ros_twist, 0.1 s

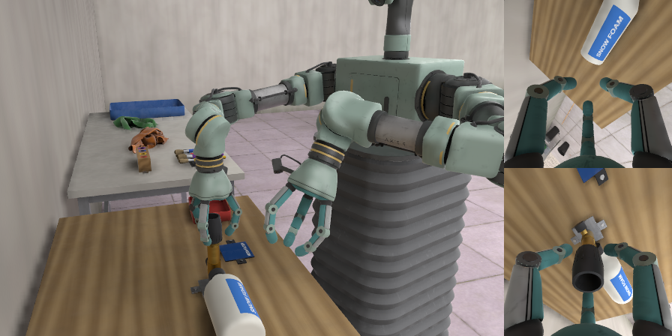R 559 -30 994, 0 0 -100, -23 97 0, 55, tips 0 -35 146, 31 18 146, -31 18 146. L 540 224 1074, 50 0 -87, -62 -69 -36, 42, tips 0 29 146, 25 -14 147, -25 -14 147. Base. Camera 968 776 1433, -51 -80 -31, -84 54 -1

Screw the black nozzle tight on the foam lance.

right_twist: {linear: {x: -0.004, y: 0.000, z: 0.001}, angular: {x: 0.01, y: 0.01, z: 1.96}}
right_gripper: {position: 0.055}
right_thumb: {thumb_x: 0.000, thumb_y: 0.000, thumb_z: 0.000}
right_index: {index_x: 0.000, index_y: 0.000, index_z: 0.000}
right_middle: {middle_x: 0.000, middle_y: 0.000, middle_z: 0.000}
left_twist: {linear: {x: 0.000, y: 0.000, z: 0.000}, angular: {x: 0.00, y: 0.00, z: 0.00}}
left_gripper: {position: 0.042}
left_thumb: {thumb_x: 0.000, thumb_y: 0.000, thumb_z: 0.000}
left_index: {index_x: 0.000, index_y: 0.000, index_z: 0.000}
left_middle: {middle_x: 0.000, middle_y: 0.000, middle_z: 0.000}
cmd_vel: {linear: {x: 0.000, y: 0.000}, angular: {z: 0.00}}
